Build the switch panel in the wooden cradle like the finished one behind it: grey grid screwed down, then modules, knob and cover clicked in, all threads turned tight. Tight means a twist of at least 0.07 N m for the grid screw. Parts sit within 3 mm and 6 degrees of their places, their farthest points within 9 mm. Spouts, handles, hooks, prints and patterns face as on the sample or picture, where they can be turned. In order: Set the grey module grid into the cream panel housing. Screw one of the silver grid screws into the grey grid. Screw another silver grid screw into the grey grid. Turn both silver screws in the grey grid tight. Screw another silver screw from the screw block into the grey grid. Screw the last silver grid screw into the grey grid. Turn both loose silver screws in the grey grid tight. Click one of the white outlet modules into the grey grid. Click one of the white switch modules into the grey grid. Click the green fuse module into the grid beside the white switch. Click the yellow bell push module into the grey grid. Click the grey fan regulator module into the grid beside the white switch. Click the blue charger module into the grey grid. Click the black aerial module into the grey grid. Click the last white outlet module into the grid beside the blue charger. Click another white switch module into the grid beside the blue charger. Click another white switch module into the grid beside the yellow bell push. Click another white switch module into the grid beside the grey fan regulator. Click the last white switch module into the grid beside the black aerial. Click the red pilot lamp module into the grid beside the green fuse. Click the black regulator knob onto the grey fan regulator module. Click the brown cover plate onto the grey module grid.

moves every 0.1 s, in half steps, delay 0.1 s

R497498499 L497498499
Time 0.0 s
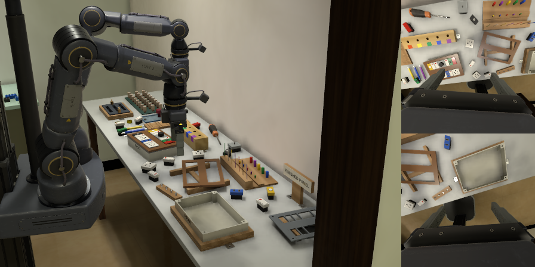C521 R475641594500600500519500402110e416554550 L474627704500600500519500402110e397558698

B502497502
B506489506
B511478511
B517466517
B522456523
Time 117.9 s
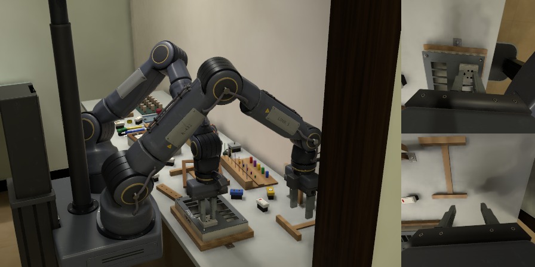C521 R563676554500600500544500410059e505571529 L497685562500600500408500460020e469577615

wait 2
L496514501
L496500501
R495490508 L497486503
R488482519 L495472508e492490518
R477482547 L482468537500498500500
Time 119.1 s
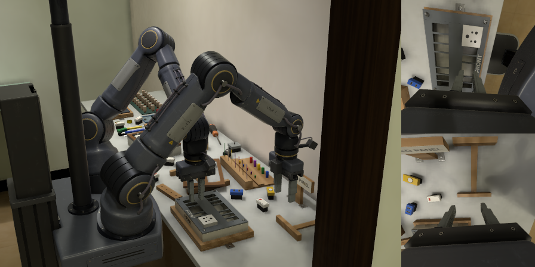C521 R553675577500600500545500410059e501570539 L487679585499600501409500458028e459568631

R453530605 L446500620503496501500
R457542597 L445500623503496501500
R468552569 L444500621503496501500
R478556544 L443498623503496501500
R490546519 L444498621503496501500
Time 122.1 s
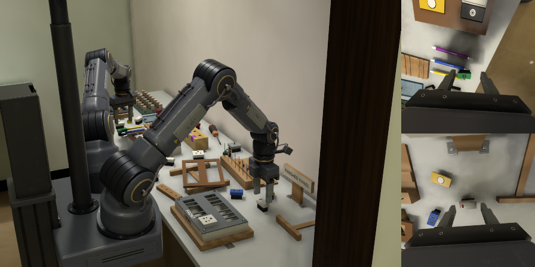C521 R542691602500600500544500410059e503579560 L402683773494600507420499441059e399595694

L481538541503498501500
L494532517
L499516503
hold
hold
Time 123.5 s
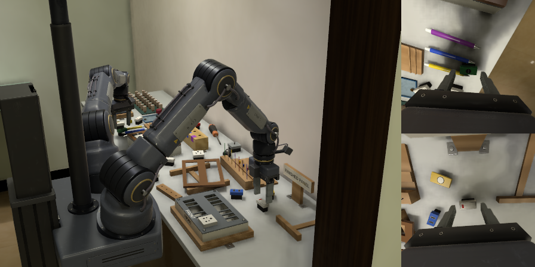C521 R542691602500600500544500410059e503579559 L399691781494599508420500439059e400612700

hold
hold
R499508498
R497516497
R497520497
R499518496
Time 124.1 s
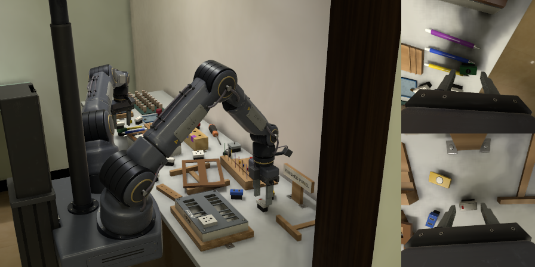C521 R542693602500600500544500410059e503580560 L399691780494599508420500439059e400612700

R499514498
R499508498
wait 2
R499500498500500500460
R499500498500500500460
R499498498500500500460
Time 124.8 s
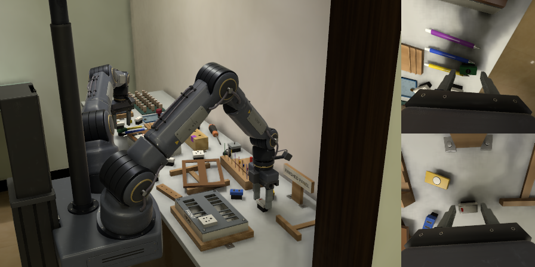C521 R542696602500600500544500410059e504582561 L399691780494599508420500439059e400612700

hold
hold
R499500498500500500460
R499500498500500500490
R499500496500500500490
R499500496500500500490
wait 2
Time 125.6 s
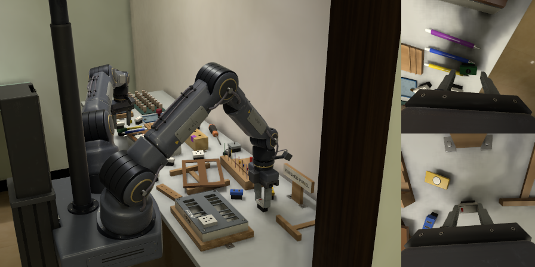C521 R542696602500600500544500410043e504582561 L399691780494599508420500439059e400612700

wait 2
R499488498
R497472497500506500500
R493444494502532499500
R483424487500564500500
R461420470500588500500
R437430451500600500500
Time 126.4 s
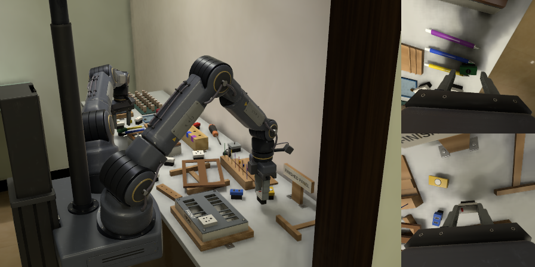C521 R540686601500600500523500403043e499575559 L399691780494599508420500439059e400612700

R421452437500602500500
R410468431500608500500
R413486432501602502500
R419496436501594502500
R436508449498576501500
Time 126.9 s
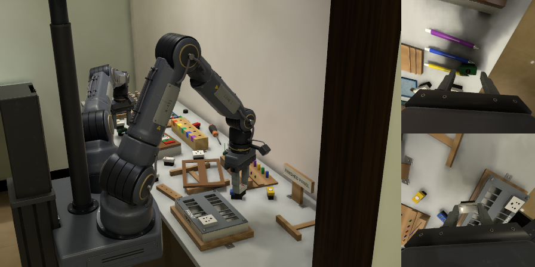C521 R520674586500600501435501424043e478558552 L399691780494599508420500439059e400612700

R452518462498560501500
R475522479500534500500
R491522493500514500500
R499514496
hold
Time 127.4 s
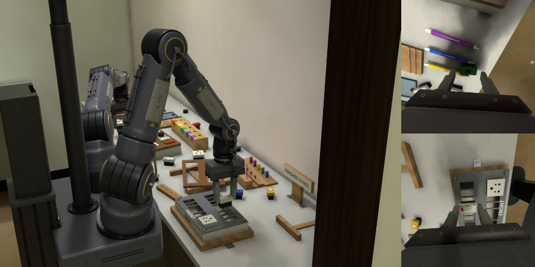C521 R510678578500600500408500460043e472556553 L399691780494599508420500439059e400612700

hold
hold
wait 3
R499502498 L500506496502498499500
R501506497 L500516496
R501512497 L499518496500498500500
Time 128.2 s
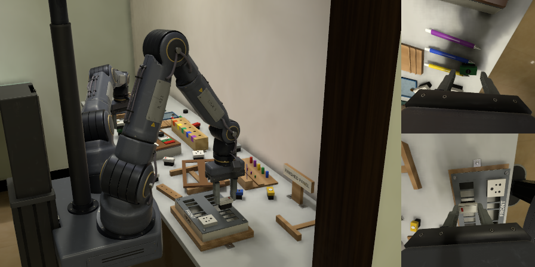C521 R510679578500600500408500460043e472557553 L399691780494599508421500439059e400612700

R499516498 L499518498
R499518496 L499512498
R499518496 L499506498
R499518498 L499502496
R499516498
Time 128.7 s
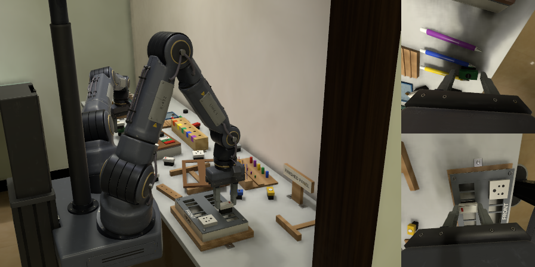C521 R510684578500600500408500460043e475559556 L399696780494599508421500438059e400614701

hold
hold
hold
hold
R499508498 L499496498500500500460
R499512498 L499496498500500500460
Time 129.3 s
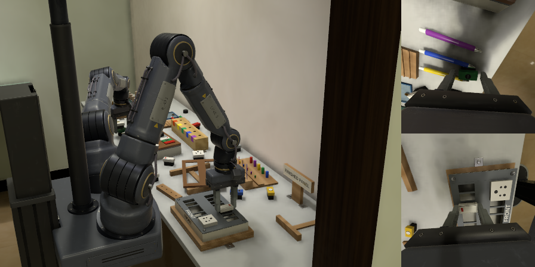C521 R510685578500600500408500460043e476559557 L399696780494599508421500438059e400614701

R499514498 L501498497500500500460
R499518498
R499522498 L499498498500500500460
R499522498 L499498498500500500460
R499518498 L499498498500500500490
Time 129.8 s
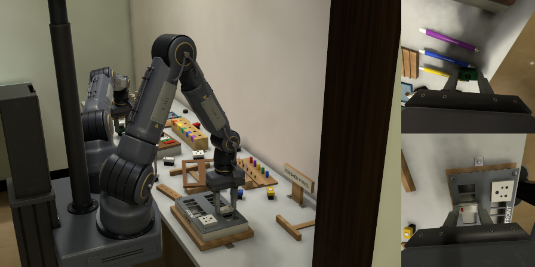C521 R511687578500600500408500460043e478560558 L399696780494599508421500438043e400614701

L501498497500500500490
L501498497500500500490
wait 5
R499508498
R499502498500500500511
R497500499
hold
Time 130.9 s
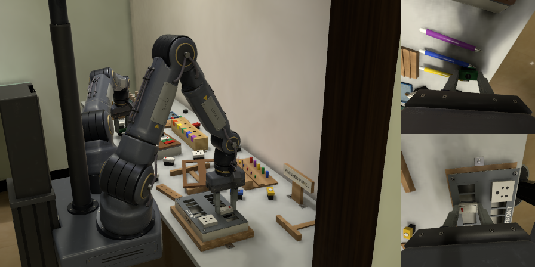C521 R511687578500600500408500460043e478561558 L400696780494599508421500438043e400615701

hold
hold
hold
R501496497 L497496497
R501484497 L499484496
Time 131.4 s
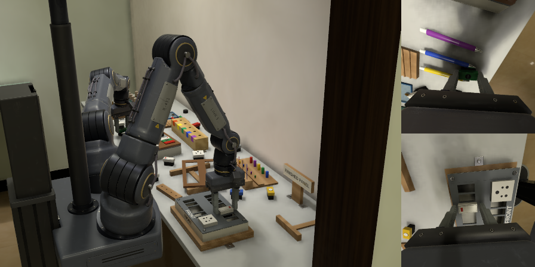C521 R510687578500600500408500460054e477560558 L400696780494600508421500438043e400614701

R503470497500496500506 L500468496
R520454490500482500500 L507444485
R546446485500468500500 L516424468502502499500
R581454476500454500500 L532422437502504499500
R607470471500446500500 L546438411500504500500
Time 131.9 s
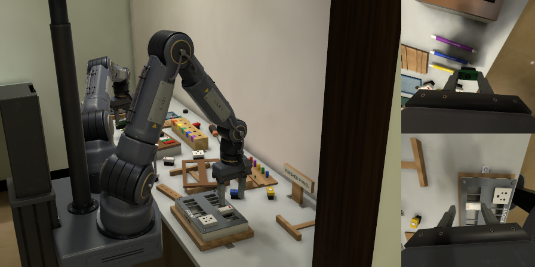C521 R517677576500600500416500446060e476557551 L402684776494599509421501439043e400603697

R622480468500442500500 L554456393498504501500
R626490466500442500500 L558470387498504501500
R624496467502442499500 L558482385
R626498466502442499500 L558488385498504501500
R624500465501444497500 L560494384
